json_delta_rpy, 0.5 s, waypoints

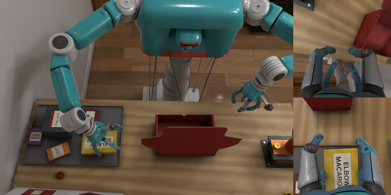R 548 -310 896, -1 49 -87, 71 -61 -35, 124, tips 0 -66 124, 51 0 128, 0 71 123, -75 0 122. L 406 212 968, 11 -22 -97, 90 -39 19, 45, tips 0 29 123, 29 0 123, 0 -29 123, -29 0 123. Base. Camera 944 -151 1899, -51 -2 -86, -3 100 0

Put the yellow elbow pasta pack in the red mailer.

{"right": {"position": {"x": -21.9, "y": 61.6, "z": 68.9}, "rotation": {"roll": -0.1, "pitch": -0.1, "yaw": 0.0}, "grip": 0.87, "thumb": {"thumb_x": 0.0, "thumb_y": -0.9, "thumb_z": 0.6}, "index": {"index_x": 0.4, "index_y": 0.0, "index_z": 0.2}, "middle": {"middle_x": 0.0, "middle_y": -15.9, "middle_z": 4.8}, "ring": {"ring_x": 16.3, "ring_y": 0.0, "ring_z": 5.6}}, "left": {"position": {"x": -0.1, "y": 0.1, "z": -0.1}, "thumb": {"thumb_x": 0.0, "thumb_y": 0.0, "thumb_z": 0.4}, "index": {"index_x": 0.3, "index_y": 0.0, "index_z": -0.5}, "middle": {"middle_x": 0.0, "middle_y": -0.3, "middle_z": -0.2}, "ring": {"ring_x": -0.1, "ring_y": 0.0, "ring_z": -0.1}}, "base": {"forward": 0.2, "left": 0.0, "turn_left": 0.0}}
